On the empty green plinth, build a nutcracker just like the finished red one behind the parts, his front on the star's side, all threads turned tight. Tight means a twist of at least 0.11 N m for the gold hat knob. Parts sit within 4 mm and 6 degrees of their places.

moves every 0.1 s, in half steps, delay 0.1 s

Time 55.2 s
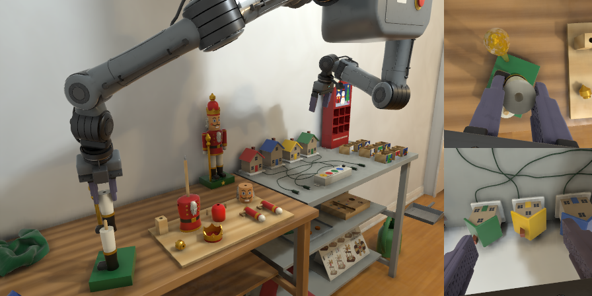C515 R613555609491596527422509439094e647532517 L421581427487594532593501537031e495480404

L502568499
L500566500e475534559
L500552500e475524554
L500536500499500498515e484516542
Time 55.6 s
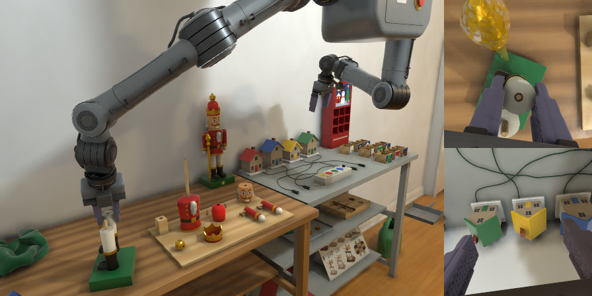C515 R613555609491596527422509439094e647532517 L421595427487594532593501537031e491487415

L499520498e493506523
Le499498506
hold
hold
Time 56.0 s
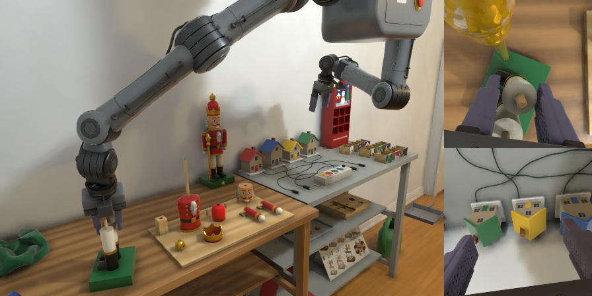C515 R613555609491596527422509439094e647532517 L420600427487594532593500537046e489489421

hold
hold
hold
L504480492
L508460484
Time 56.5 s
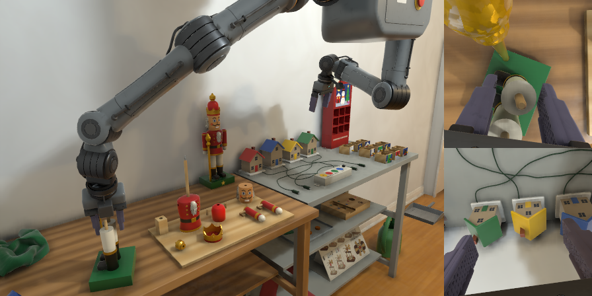C515 R613555609491596527422509439094e647532517 L421600427487594532593500537046e489489420

L508452481500500503500
L510458490499500506500e520446434
L512460493499500506500
L515466496500502507500
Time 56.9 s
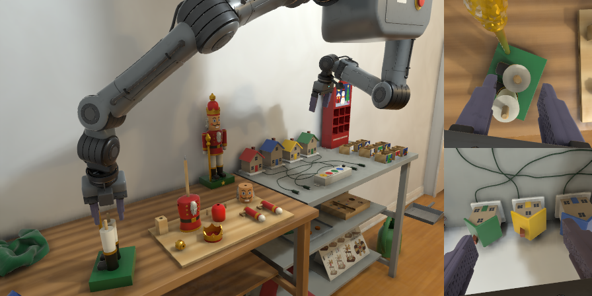C515 R613555609491596527422509439094e647532517 L423590424485594531593503537046e493479406

L524480505502502513500e540478447
L529488508502500519500e556496442
L530488507499500521500e562500446
L534488515499500526500e573508447
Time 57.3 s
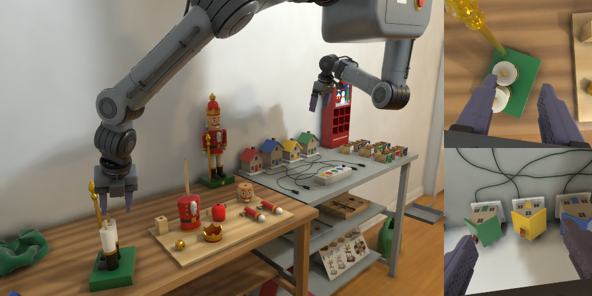C515 R613555609491596527422509439094e646532517 L428586425475592531592513536046e501473395

L545492523500500533500e597528446
L552498526499500536500e605536456
L549498528501500534500e594532469
L543500527501500527500
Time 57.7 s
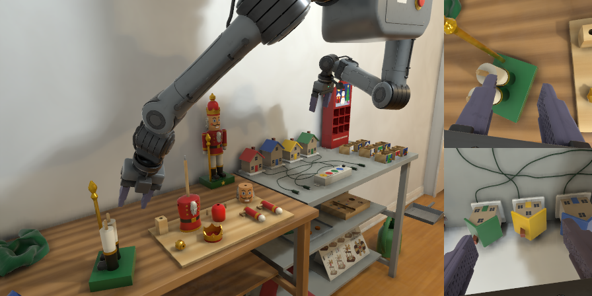C515 R613555609491596527422509439094e647532517 L438584430453583530586535536046e520478384

L539502521500500517500
L522500513502500509500
hold
L501502502
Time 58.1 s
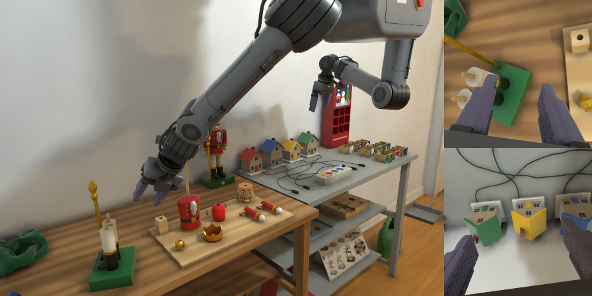C515 R613555609491596527422509439094e647532517 L444584434444577530582545536046e532481381

hold
hold
hold
B498499503
B490497515
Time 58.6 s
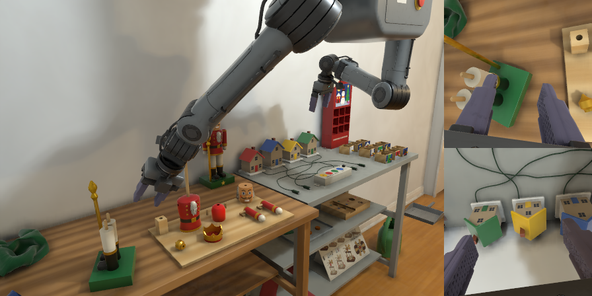C515 R613555609491596527422509439094e647532517 L444584434444577531582545536046e532481381

B479493532
B469489548
B463487558
B461486560
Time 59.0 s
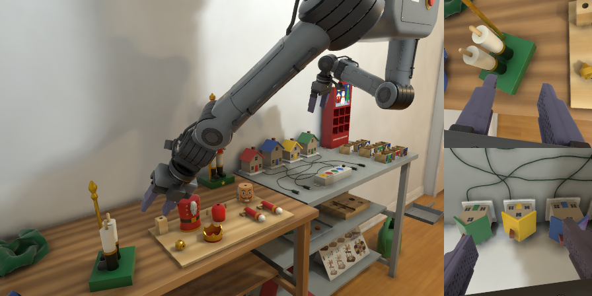C515 R609555604488596526427509432094e651532515 L456584415442577526578545543046e548481370

B465488554
B473491541
B485495524
hold
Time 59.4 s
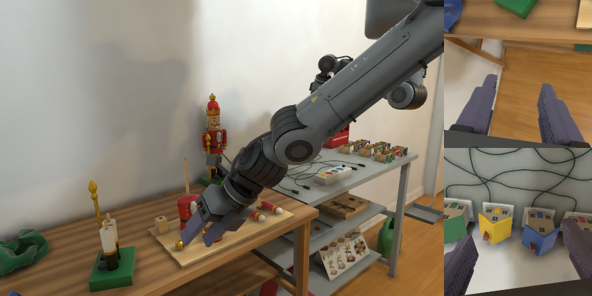C515 R604556593485596524439510421094e659532512 L483584382439577516571544555046e581481352

hold
hold
hold
L502500499
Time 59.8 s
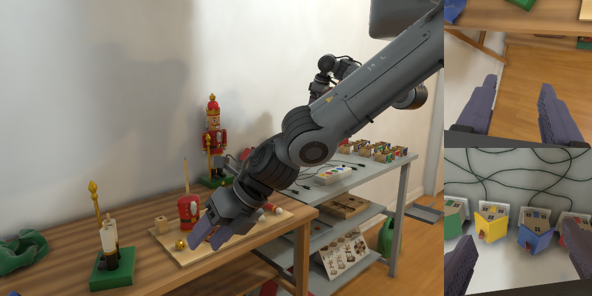C515 R603555592484596523440509420094e659532512 L485584380438577515570545556046e583481351

hold
hold
L497492520
L496482541502496503500
L490472563504490509500
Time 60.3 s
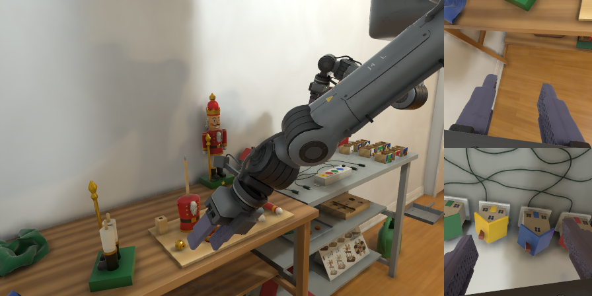C515 R603555592484596523440509420094e659532512 L485583381438577515570545556046e583481351

L490466576508484514500
L486460588511480514500
L487458592514478512500
L486458594516478511500e513554530
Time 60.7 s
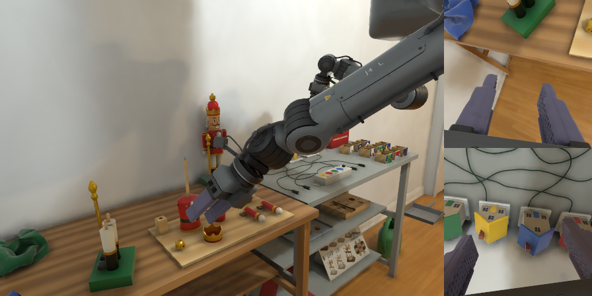C515 R603555592484596523440509420094e659532512 L483576397430571512559547566046e587487354

L487460592516480508500e507556535
L490462596517482502500e495552536
L488462597516482495500e482552539
L489464594517482490500e471554545
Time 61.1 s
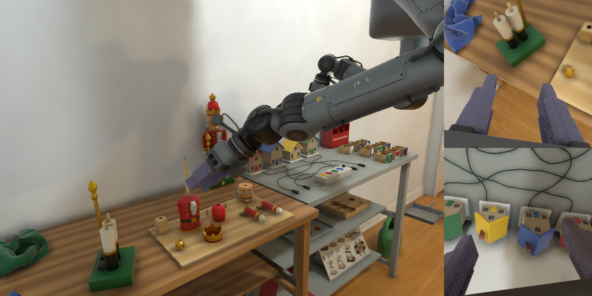C515 R603555592484596523440510420094e659532512 L480567418425566509545540580046e588499361

L490468596516482485500e466556551
L491470594514482479500e464568572
L491472594513484475500e474586608
L491476587514484472500e486600654
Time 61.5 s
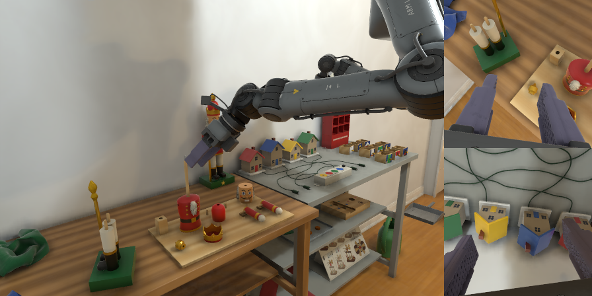C515 R603555592484596523440510420094e659532512 L477560439432573507537526589046e581512373

L493484580511484469500e492596692
L494490578509484468500e484570700
L491496577507484470500e471536677
L488506570507486470500
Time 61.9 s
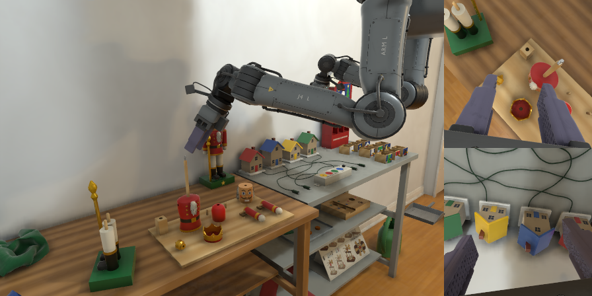C515 R603555592484596524440510420094e659532512 L476556457448585507529510595046e577531411

L488518560507486472500
L488526537504490482500
L488528517501496492500
L494518505
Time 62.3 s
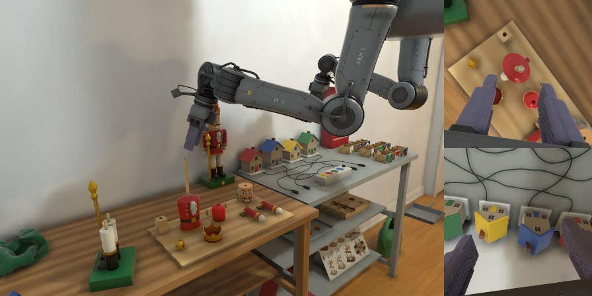C515 R603555593484596524440510420094e659532512 L473559470465594507521500598046e569532433

hold
hold
hold
L493516500
